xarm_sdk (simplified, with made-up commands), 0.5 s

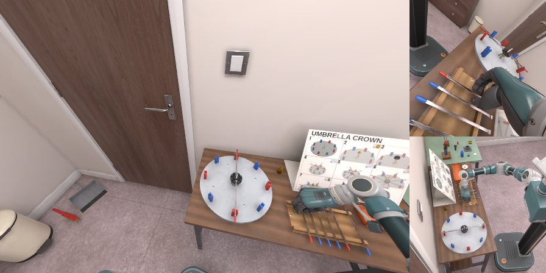R 474 -282 28, 0 0 -100, -15 99 0, 14, tips 15 32 125, 24 61 125, 6 61 126, -10 40 66, -21 39 60. Base. Camera 132 24 638, 70 26 -67, 34 -94 0
arm.set_servo_cartesian([473.7, -281.5, 28.0, 179.8, 0.3, -171.3])
arm.set_gripper_position(126)
arm.move_thumb(14.6, 32.1, 124.9)
arm.move_index(23.9, 61.3, 125.5)
arm.move_middle(6.0, 61.3, 125.7)
arm.move_ring(-9.7, 40.2, 65.9)
arm.move_little(-21.5, 38.7, 59.9)
base.move(0.0, 0.0, 0.0)

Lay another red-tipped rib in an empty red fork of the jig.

arm.set_servo_cartesian([473.5, -281.8, 34.1, 179.9, 0.3, -171.3])
arm.set_gripper_position(0)
arm.move_thumb(15.2, 43.0, 123.8)
arm.move_index(23.6, 52.3, 124.8)
arm.move_middle(6.0, 52.8, 124.6)
arm.move_ring(-9.7, 41.0, 65.8)
arm.move_little(-21.3, 38.6, 59.9)
base.move(0.0, -0.2, 0.0)
